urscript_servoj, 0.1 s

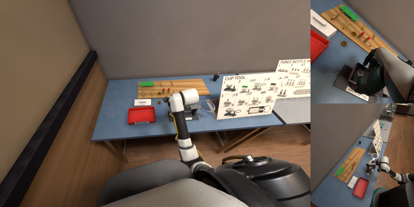R joints 10 3 120 -4 -94 9, 449 -258 117, 0 0 -100, 98 -17 0, 19, tips 17 23 106, 17 71 108, 6 43 75, -10 40 66, -21 39 59. Torso joints 444. Base. Head -15 50. Camera 66 -23 663, 62 -17 -77, -26 -97 0
servoj([0.1707, 0.0451, 2.0980, -0.0683, -1.6342, 0.1545])
rq_move(205)
set_thumb([0.017, 0.023, 0.106])
set_index([0.017, 0.071, 0.108])
set_middle([0.006, 0.043, 0.075])
set_ring([-0.010, 0.040, 0.066])
set_little([-0.021, 0.039, 0.059])
set_torso([0.444])
set_base([0.000, 0.000, 0.0000])
set_head([-0.2629, 0.8723])

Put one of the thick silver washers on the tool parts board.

servoj([0.1485, 0.0491, 2.0769, -0.0652, -1.5900, 0.1601])
set_thumb([0.016, 0.023, 0.106])
set_ring([-0.010, 0.040, 0.065])
set_base([0.000, 0.000, -0.0001])
